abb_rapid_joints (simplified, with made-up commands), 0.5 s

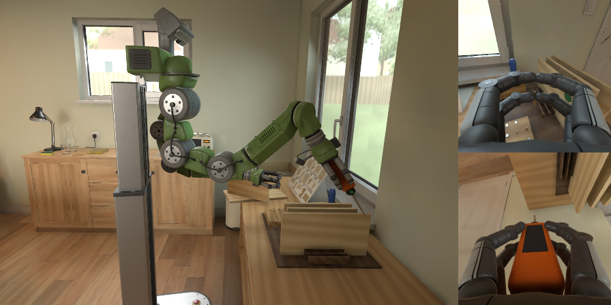R joints 25 -3 67 70 46 -123 -51, 580 -417 1108, 54 -20 -82, 34 94 0, 28, tips 18 -21 144, 18 23 145, -18 27 146, -18 -24 145. L joints -18 -34 38 87 63 -15 33, 545 -3 975, 87 -48 -10, -49 -87 0, 0, tips 18 8 130, 18 -6 130, -18 -7 130, -18 9 131. Torso joints 751. Base. Camera 81 -1136 1362, 18 96 -20, 98 -18 1
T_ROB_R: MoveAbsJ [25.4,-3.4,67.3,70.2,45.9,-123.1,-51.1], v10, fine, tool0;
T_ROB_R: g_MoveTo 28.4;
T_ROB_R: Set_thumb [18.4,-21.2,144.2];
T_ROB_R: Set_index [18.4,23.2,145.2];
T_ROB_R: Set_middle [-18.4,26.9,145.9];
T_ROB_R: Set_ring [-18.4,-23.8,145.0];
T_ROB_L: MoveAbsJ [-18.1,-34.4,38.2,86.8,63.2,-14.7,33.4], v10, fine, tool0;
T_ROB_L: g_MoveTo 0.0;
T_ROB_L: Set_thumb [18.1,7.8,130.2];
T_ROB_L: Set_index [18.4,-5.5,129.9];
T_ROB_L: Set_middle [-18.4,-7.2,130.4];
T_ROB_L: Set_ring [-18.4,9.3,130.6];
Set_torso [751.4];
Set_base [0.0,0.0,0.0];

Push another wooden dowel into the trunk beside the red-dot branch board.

T_ROB_R: MoveAbsJ [25.2,-2.9,67.0,69.8,45.6,-122.9,-51.1], v100, fine, tool0;
T_ROB_R: g_MoveTo 13.7;
T_ROB_R: Set_thumb [17.7,13.6,125.2];
T_ROB_R: Set_index [22.4,-25.8,113.2];
T_ROB_R: Set_middle [-14.4,-25.1,114.9];
T_ROB_R: Set_ring [-14.4,25.2,114.0];
T_ROB_L: MoveAbsJ [-18.0,-33.8,38.0,86.5,63.4,-14.8,33.3], v100, fine, tool0;
T_ROB_L: Set_thumb [18.1,6.7,129.8];
T_ROB_L: Set_index [18.4,-3.9,128.8];
T_ROB_L: Set_middle [-18.4,-4.0,128.7];
T_ROB_L: Set_ring [-18.4,5.3,128.4];
Set_base [-22.0,4.5,4.5];
